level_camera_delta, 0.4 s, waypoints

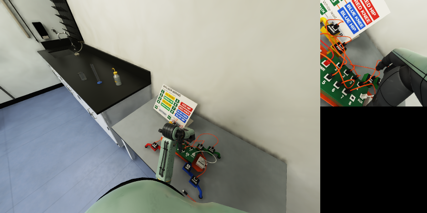R 173 668 344, 23 95 -21, 66 0 75, 82, tips 20 -13 147, 19 125 148, 8 52 90, -14 48 79. Base. Head -24 44. Camera 869, 0 69 72, 100 0 0

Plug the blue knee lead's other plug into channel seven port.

R500510500500500500487t500508501i501487501m500500500r500500500
